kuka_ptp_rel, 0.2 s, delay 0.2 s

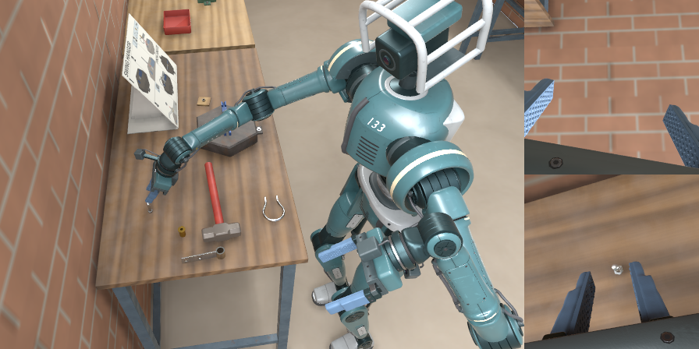R joints 62 14 -57 54 -147 68 42, 698 -163 95, 52 -7 -85, -13 -99 1, 36. L joints -14 62 67 139 -96 90 5, 350 397 408, 84 -8 -54, 23 95 21, 110. Torso joints 478. Base. Camera 561 749 1138, -15 -65 -75, -97 23 0

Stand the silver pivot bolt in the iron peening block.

R: PTP_REL {A1 0.05, A2 -0.04, A3 -0.08, A4 -0.13, A5 0.06, A6 -0.06, A7 -0.01}
L: PTP_REL {A1 -0.01, A2 0.01, A3 -0.06, A4 -0.04, A5 -0.04, A6 -0.04, A7 -0.02}
